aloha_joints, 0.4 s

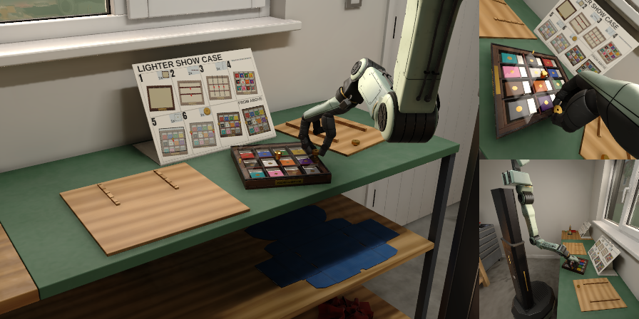R joints 85 4 92 30 -74 -55, 228 -455 53, 0 1 -100, 85 -53 -1, 15, tips 19 40 148, 31 74 149, 7 73 149, -14 52 68. Torso joints 773. Base. Camera 339 965 629, 7 -91 -40, -100 -8 1
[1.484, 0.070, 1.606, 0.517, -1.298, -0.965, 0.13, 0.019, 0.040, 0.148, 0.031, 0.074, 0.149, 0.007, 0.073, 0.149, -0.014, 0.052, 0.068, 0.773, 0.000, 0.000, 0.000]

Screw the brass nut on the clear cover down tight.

[1.364, -0.041, 1.729, 0.204, -1.073, -0.352, 0.01, 0.022, 0.062, 0.140, 0.029, 0.066, 0.146, 0.007, 0.066, 0.145, -0.014, 0.052, 0.068, 0.773, 0.000, 0.000, 0.000]
